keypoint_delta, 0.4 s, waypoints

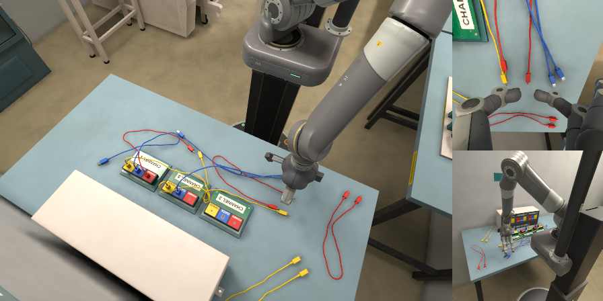R 227 757 282, 9 99 -5, 50 0 87, 22, tips 0 -24 158, 30 125 156, 0 22 160, -30 123 159. Base. Camera 839, 1 87 49, 100 -1 0

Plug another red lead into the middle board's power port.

R501512501498500496503500504t500500500m500501500r500502498 B500500500
